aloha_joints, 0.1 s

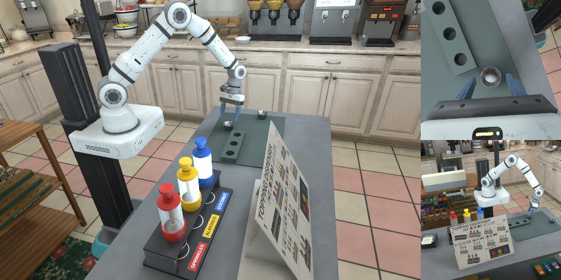R joints -40 44 98 -13 55 154, 469 289 74, -10 -32 -94, -97 26 1, 69. Torso joints 546. Base. Camera 799 -819 690, -31 78 -54, 94 33 -6
[-0.698, 0.776, 1.712, -0.230, 0.959, 2.690, 0.62, 0.546, 0.000, 0.000, 0.000]

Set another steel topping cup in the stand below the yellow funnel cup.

[-0.697, 0.822, 1.703, -0.237, 0.923, 2.700, 0.62, 0.546, 0.000, 0.000, 0.000]
